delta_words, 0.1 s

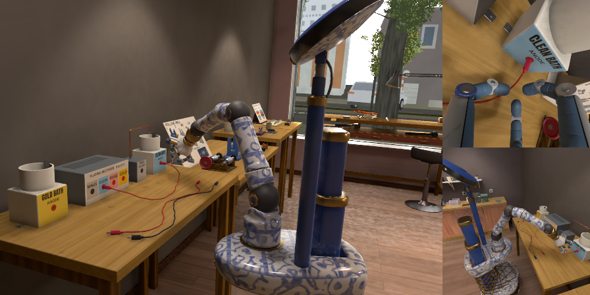R -220 435 1749, -49 74 46, 32 -34 88, 24, tips 0 -20 133, 17 10 133, -17 10 132. Base. Camera 1374, 1 20 98, 100 -4 0

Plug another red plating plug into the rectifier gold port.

R right 19 down 2 near 24 tipnear 1 cw 10 tipright 2 open 1t500500500i499499499m500500500 B500500500
